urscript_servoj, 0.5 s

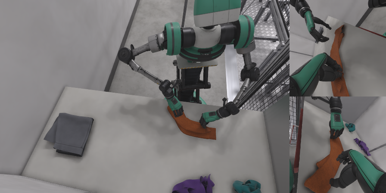R joints -4 75 -18 137 50 -48 19, 349 -195 914, 0 1 -100, 81 58 0, 62, tips 15 8 124, 21 85 125, 4 85 125, -12 86 122, -28 88 109. L joints 33 24 -45 95 66 -67 -71, 453 -12 868, 31 -12 -94, 26 97 -4, 0, tips 14 -41 125, 23 -53 126, 4 -53 127, -13 -47 122, -27 -49 109. Torso joints 321. Base. Camera 818 -356 1950, -49 -4 -87, 5 100 -8
servoj([-0.0683, 1.3051, -0.3222, 2.3845, 0.8742, -0.8453, 0.3245]) # right
rq_move(90) # right
set_thumb([0.015, 0.008, 0.124]) # right
set_index([0.021, 0.085, 0.125]) # right
set_middle([0.004, 0.085, 0.125]) # right
set_ring([-0.012, 0.086, 0.122]) # right
set_little([-0.028, 0.088, 0.109]) # right
servoj([0.5847, 0.4151, -0.7793, 1.6529, 1.1492, -1.1680, -1.2405]) # left
rq_move(255) # left
set_thumb([0.014, -0.041, 0.125]) # left
set_index([0.023, -0.053, 0.126]) # left
set_middle([0.004, -0.053, 0.127]) # left
set_ring([-0.013, -0.047, 0.122]) # left
set_little([-0.027, -0.049, 0.109]) # left
set_torso([0.321])
set_base([0.000, 0.000, 0.0000])

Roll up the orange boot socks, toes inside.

set_index([0.021, 0.086, 0.125]) # right
set_little([-0.027, 0.087, 0.110]) # right
servoj([0.5979, 0.4304, -0.7566, 1.6106, 1.1907, -1.1755, -1.2960]) # left
set_thumb([0.017, -0.063, 0.117]) # left
set_index([0.020, -0.040, 0.121]) # left
set_middle([0.005, -0.043, 0.122]) # left
set_base([0.000, 0.000, 0.0001])
